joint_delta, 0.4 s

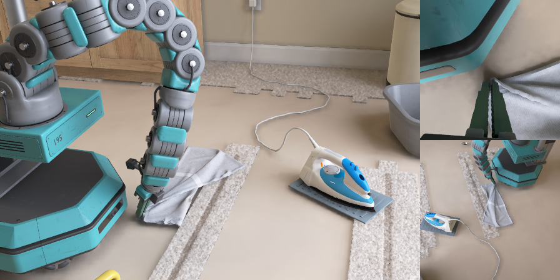R joints 2 24 -24 31 100 13 -44, 264 105 25, -44 17 -88, 34 94 0, 4. Torso joints 107. Camera 864 -912 885, -30 83 -48, 95 31 -5

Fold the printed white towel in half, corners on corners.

R498500500501504500497526
